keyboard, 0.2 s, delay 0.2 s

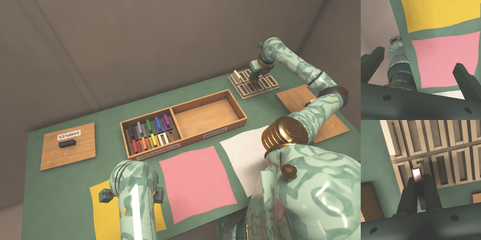R 341 763 745, -8 97 23, 94 -1 34, 12. L -108 614 120, 0 100 0, 9 0 100, 110. Base. Camera 870, -3 84 54, 100 4 0

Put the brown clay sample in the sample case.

R> a37 r5 s27 x2
